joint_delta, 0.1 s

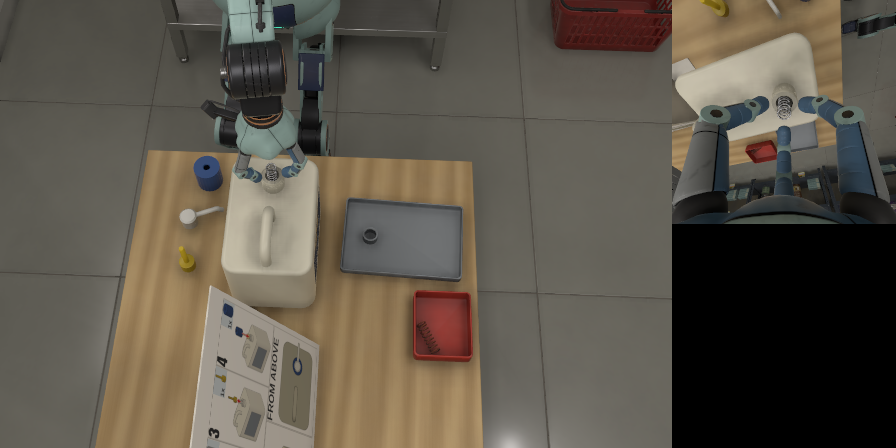R joints -13 30 72 -3 70 -124, 553 122 223, -1 -1 -100, -73 68 0, 39, tips 0 -28 147, 23 14 147, -23 14 147. Torso joints 231. Camera 1185 313 1310, -44 -6 -89, -12 99 -1

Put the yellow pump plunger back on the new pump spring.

R519506451504542504505t500498499i503501500m498502500
